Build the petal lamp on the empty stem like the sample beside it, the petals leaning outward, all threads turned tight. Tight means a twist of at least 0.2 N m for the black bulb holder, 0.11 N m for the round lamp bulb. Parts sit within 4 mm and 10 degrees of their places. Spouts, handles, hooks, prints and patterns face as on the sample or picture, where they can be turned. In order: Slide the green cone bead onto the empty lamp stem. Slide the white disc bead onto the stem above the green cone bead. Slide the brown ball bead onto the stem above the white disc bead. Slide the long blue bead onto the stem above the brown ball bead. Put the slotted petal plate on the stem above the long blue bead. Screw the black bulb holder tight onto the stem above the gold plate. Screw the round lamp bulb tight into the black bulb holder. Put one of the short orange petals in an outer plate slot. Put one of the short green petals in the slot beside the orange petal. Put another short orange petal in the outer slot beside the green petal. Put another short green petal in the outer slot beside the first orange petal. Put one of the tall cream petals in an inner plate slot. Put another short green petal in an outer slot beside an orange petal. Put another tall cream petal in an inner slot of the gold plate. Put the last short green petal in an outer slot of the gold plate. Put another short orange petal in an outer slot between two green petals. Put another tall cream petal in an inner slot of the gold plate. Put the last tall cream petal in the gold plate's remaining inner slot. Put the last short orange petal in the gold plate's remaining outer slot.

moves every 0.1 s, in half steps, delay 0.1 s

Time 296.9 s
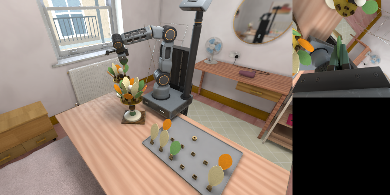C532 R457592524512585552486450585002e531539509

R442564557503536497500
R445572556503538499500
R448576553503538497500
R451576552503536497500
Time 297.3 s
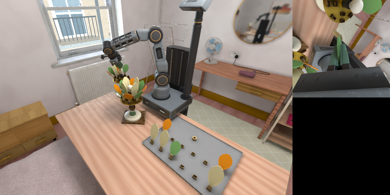C532 R445606536529583547509448585002e509543510

R455570545503532499500
R463560537501526498500
R476546523501516498500
R490534509
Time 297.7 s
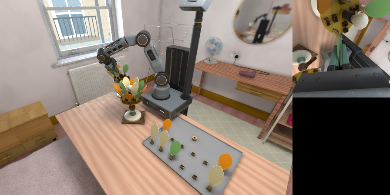C532 R436619545541582540526447581002e494549514

R499518502
hold
hold
hold
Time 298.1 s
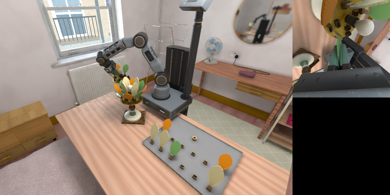C532 R436623545541582540527447580002e493550515

R500510500
R500518500501500503500
R500520500
R501518498
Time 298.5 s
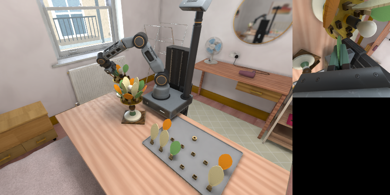C532 R436626545540582541527447580002e492550515

R498518499
R500518500
R500518500
R500516500
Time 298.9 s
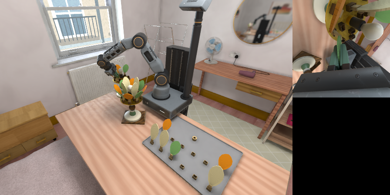C532 R435630545540582541528447580002e491551515

R500510500
hold
hold
R500500500500500500520
hold
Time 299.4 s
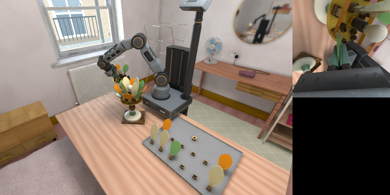C532 R435631545540582541527447580002e490551515

hold
hold
hold
hold
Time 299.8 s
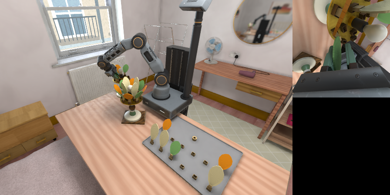C532 R435631545540582541528447580022e490551515

R497492497
R489478489
R480460480
R472444472
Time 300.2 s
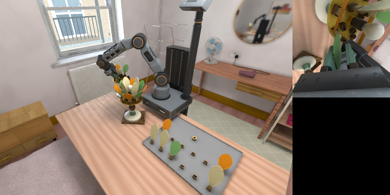C532 R433626543540582541528447580022e490551514

R475444469
R488454470497500501500
R505464463495502502500
R525470452494504504500
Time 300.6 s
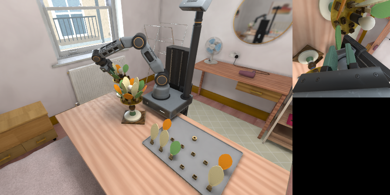C532 R430616536539583539528449581022e492550512

R540472438492504505500
R551466425488504508500
R559462417486504510500
R559464415486504508500
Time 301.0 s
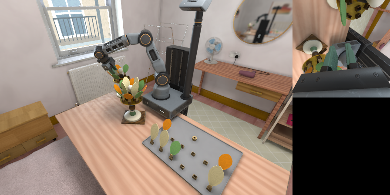C532 R441609520535588531533457584022e506544508

R559466415486504508500
R559468415486504508500
R563474417488506508500
R564480415489506507500
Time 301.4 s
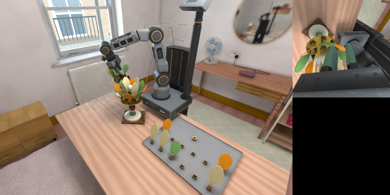C532 R454602502530593522538467586022e521540507

R566486416489504507500
R568490416489504507500
R569496417492506505500
R569500417492506505500
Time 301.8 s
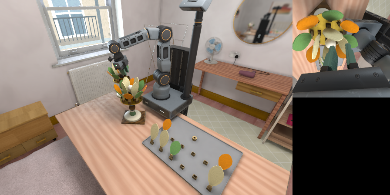C532 R469599483525596515543475587022e533539510

R569504417492504505500
R573506419492504504500
R571508418494506504500
R571510420494506504500
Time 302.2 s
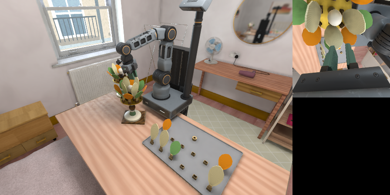C532 R485600466522597509546481587022e538540514

R573514420494504504500
R573516420494504504500
R573518420494506504500
R572518422494506504500
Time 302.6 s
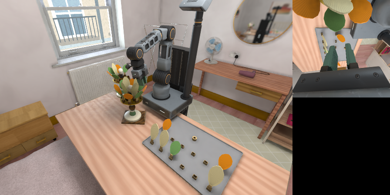C532 R500604448518598505550486586022e536540516

R572520422495504502500
R573522420495504502500
R573522420494504504500
R573522420494504504500
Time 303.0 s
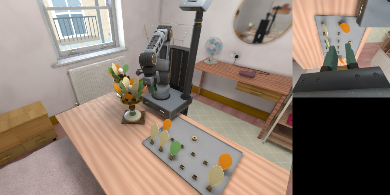C532 R516608432516599502553490584022e532539510

R573524420495506502500
R571526420493506502500
R571526420492504504500
R571528420492504504500
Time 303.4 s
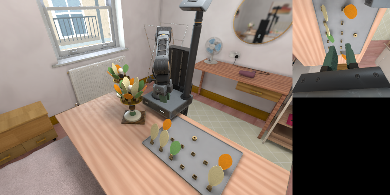C532 R532613415513599498556495583022e531540497

R571530420492506504500
R569530419492506505500
R569532419490506505500
R569534419490506503500
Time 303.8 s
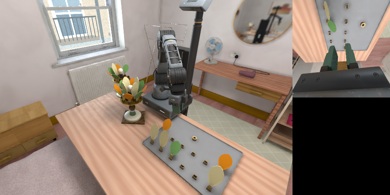C532 R547620398509599492559501581022e535544482

R566536420489506502500
R565538418488506504500
R562540419485508505500
R561544418483508504500
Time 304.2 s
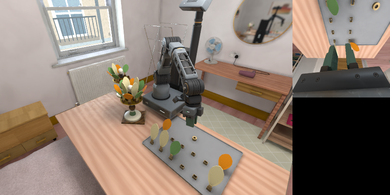C532 R562627380506598483563509577022e541552468

R561548418483506504500
R559550417483506504500
R557552417482508504500
R556552419482508504500
